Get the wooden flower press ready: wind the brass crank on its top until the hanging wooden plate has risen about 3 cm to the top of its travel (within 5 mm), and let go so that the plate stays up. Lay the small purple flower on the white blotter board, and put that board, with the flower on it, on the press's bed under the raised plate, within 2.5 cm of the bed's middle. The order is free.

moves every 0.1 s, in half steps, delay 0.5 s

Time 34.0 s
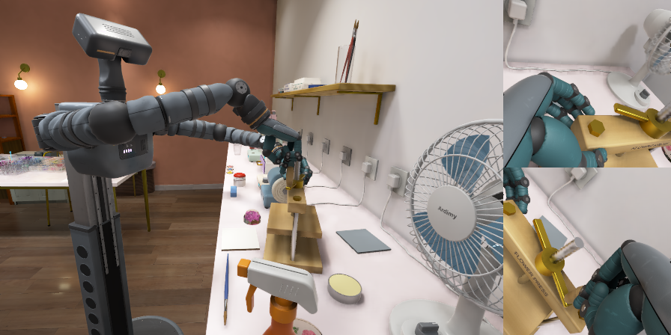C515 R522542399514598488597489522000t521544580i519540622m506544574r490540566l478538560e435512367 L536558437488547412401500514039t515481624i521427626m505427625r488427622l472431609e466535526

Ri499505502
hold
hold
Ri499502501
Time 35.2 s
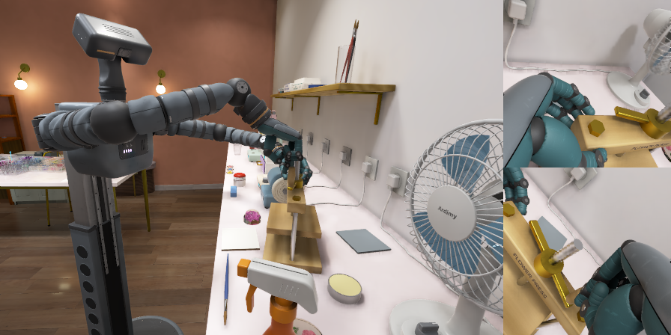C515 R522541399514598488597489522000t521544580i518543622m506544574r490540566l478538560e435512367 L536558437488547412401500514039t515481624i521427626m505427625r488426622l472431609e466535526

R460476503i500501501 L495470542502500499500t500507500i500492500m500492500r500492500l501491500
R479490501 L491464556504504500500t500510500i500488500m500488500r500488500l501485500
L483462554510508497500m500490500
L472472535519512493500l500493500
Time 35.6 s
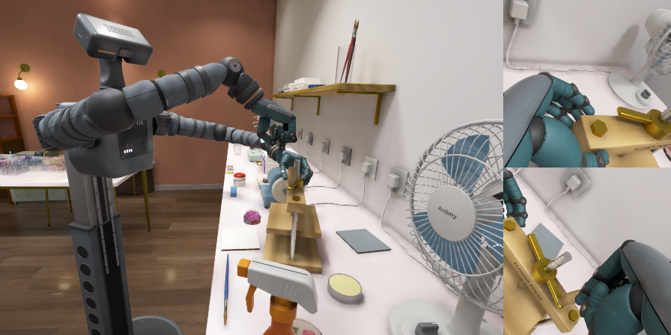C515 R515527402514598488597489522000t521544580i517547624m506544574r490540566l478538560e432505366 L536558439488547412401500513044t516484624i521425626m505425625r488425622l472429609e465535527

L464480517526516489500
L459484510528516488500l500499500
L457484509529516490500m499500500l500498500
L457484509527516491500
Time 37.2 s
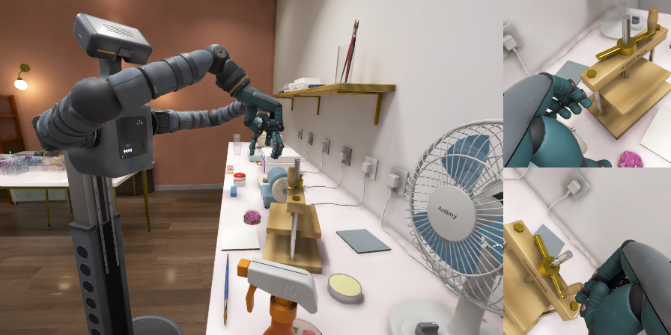C515 R510524403514598488597489522000t521544580i517548625m506544574r490540566l478538560e430503364 L510543461482592466414501550067t515494624i521413626m504412625r488412622l473411609e457520540

hold
hold
R495498496
hold
hold
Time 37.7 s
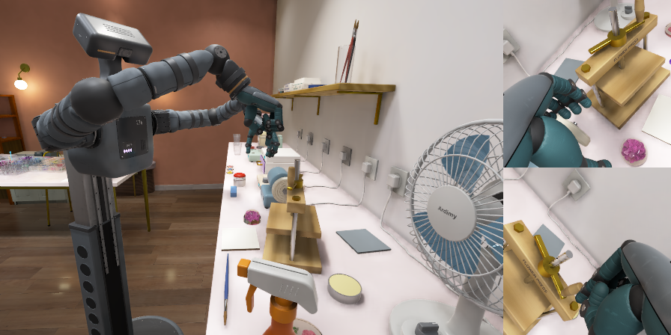C515 R510524403514598488597489522000t521544580i517548625m506544574r490540566l478538560e430503364 L507543462483595473416500554067t515494624i521413626m504412625r488412622l473411609e457519540

hold
Rt500500502i499502501
R495500499t500500513i498515503
Rt497485536i497535504
R496500498t495458542i497545501l501500500
Rt495447529i500542498
Rt498461510i501529495l501501500
Rt499479499
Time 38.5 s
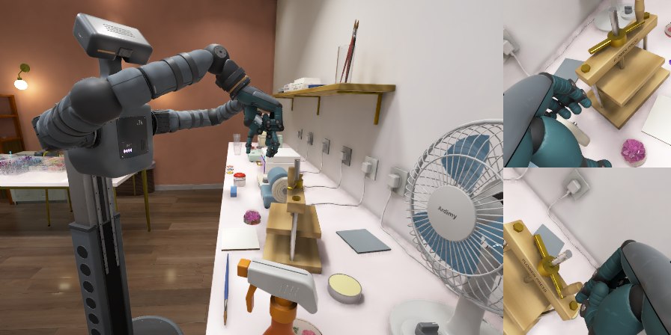C515 R510524402514598488597489522000t521544581i517549625m506544574r490540566l478538560e430503364 L507543462483595473416500554067t515494624i521413626m504412625r488412622l473411609e457519540

Rt499491498
hold
hold
R496520486501506502500t500506501i499495501
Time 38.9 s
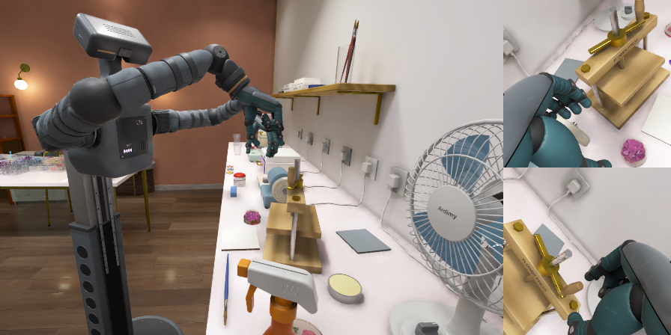C515 R510524402514598488597489522041t516510625i514589628m506544574r490540566l478538560e430503364 L507543462483595473416500554067t515494624i521413626m504412625r488412622l473411609e457519540

R497542472505510504500t500511501i499489501
R498564457506514506500t500512501i500488501
R500576449506518506500t500510499i500491500
R501584446506520506500t500510493i500491491
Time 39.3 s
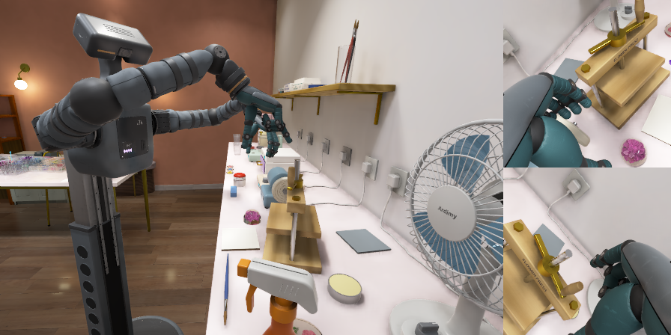C515 R510524402514598488597489522071t515489623i515605624m506544574r490540566l479539560e430503364 L507543462483595473416500554067t515494624i521413626m504412625r488412622l473411609e457519540

R498584445507520508500t500512486i500489486
R499584447507520508500t501511484i501489483
R499584447504520507500t501510488i501492489e491532489
R501584446504518507500i501497495 Le502492496
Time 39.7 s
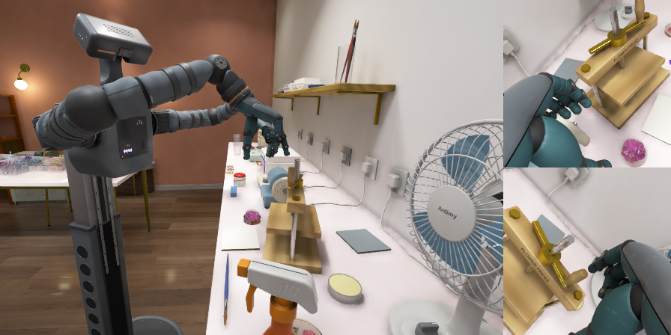C515 R510535395509599490599492513054t515499624i515593626m506544574r490540566l479539560e428509359 L507543462483595473416500554067t515494624i521413626m504412625r488412622l473411609e457519540

R499582447507518508500i500498499
R499588454506518506500i500499500
R497592464505516504500
R498592480505512504500
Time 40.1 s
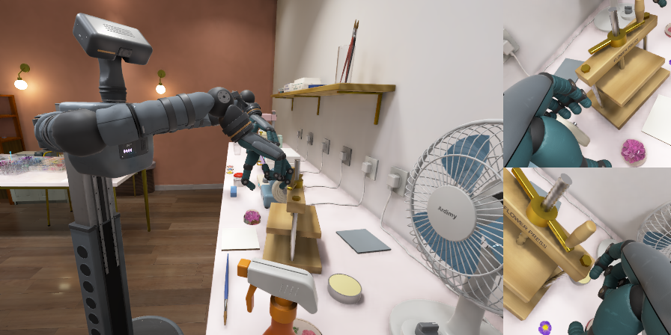C515 R510554384502600494600498498032t516514610i516578610m506544574r490540566l479539560e425518355 L507543462483595473416500554067t515494624i521413626m504412625r488412622l473411609e457519540

R498590492502510503500
R498572497
R497550499500504500500
R496524500
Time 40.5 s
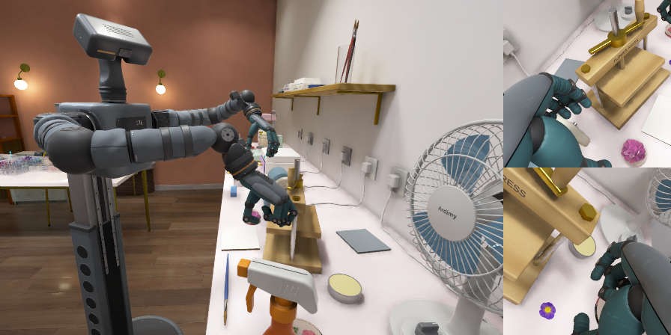C515 R511571374497600498599503485026t516519606i516576608m506544574r490540566l479539560e424524354 L507543462483595473416500554067t515494624i521413626m504412625r488412622l473411609e456518540

hold
R498498501
hold
hold
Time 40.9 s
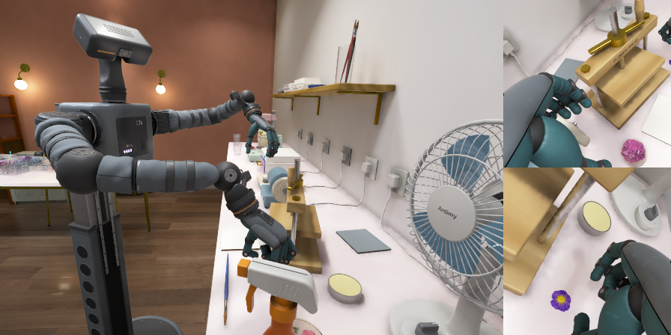C515 R511592371494600501597506478026t516519606i516575608m506544574r490540566l479539560e425534356 L507543462483595473416500554067t515494624i521413626m504412625r488412622l473411609e456518540

hold
hold
hold
hold
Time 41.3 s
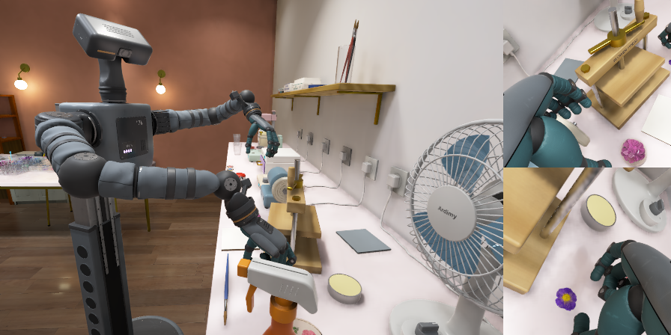C515 R511594371494600501597506477026t516519606i516575608m506544574r490540566l479539560e425535356 L507543462483595473416500554067t515494624i521413626m504412625r488412622l473411609e456518540

hold
R497520502
R498540504e507512512
R498542504
R497528502
R496524500
R496520500
hold
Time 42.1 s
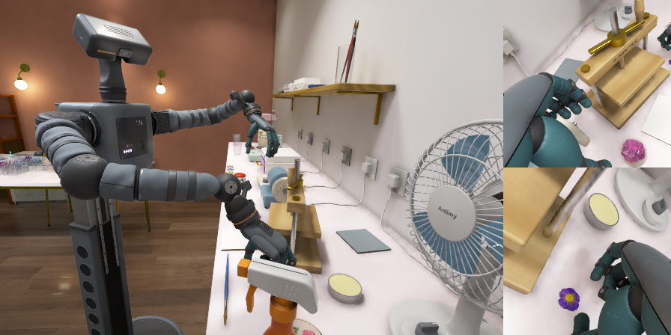C515 R511599372494600501597506477026t516519606i516575608m506544574r490540566l479539560e426536357 L507543462483595473416500554067t515494624i521413626m504412625r488412622l473411609e456518540

R497502499
hold
hold
Rt500502500i500497500
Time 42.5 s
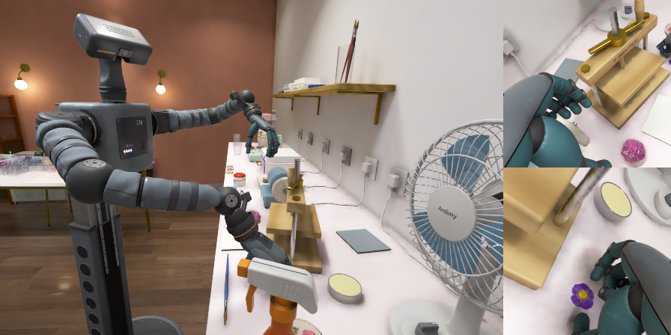C515 R511604372494600501597506477026t516519606i516575608m506544574r490540566l479539560e426539359 L507543462483595473416500554067t515494624i521413626m504412625r488412622l473411609e456518540

Rt501504500i501495500
Rt501504500
Ri501495500
Rt500502500i500495501
hold
Rt500503500i500495500
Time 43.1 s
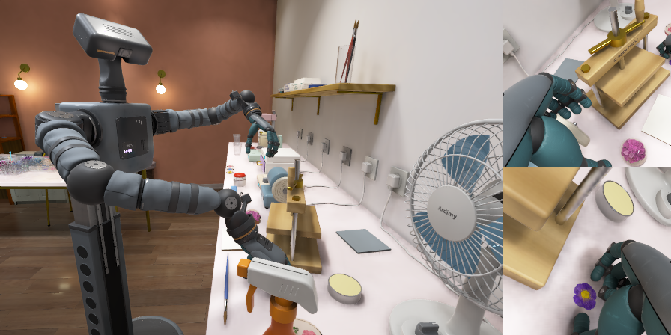C515 R511605372494600501597506477024t516519606i516574607m506544574r490540566l479539560e426539359 L507543462483595473416500554067t515494624i521413626m504412625r488412622l473411609e456518540

Rt501504500i501495500
Ri501495500
Rt501504500i501495500
Rt500500499i500499499r500500499
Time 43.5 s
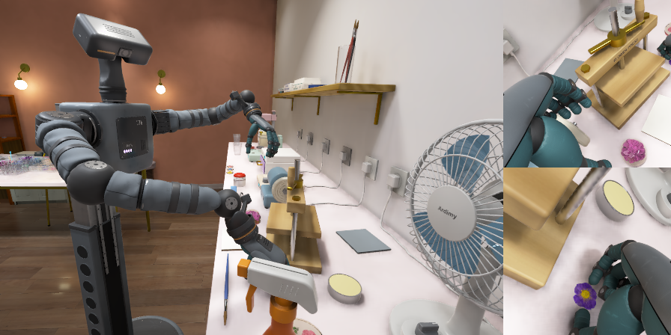C515 R511605372494600501597506477017t517523607i517567608m506544574r490540566l479539560e426539359 L507543462483595473416500554067t515494624i521413626m504412625r488412622l473411609e456518540

Rt500503499i500497499m500500497r500500497l500500497
R496500500t500503499i500497499
R496500500m500500497r500500497
R497502499m500500497r500500497l501501498
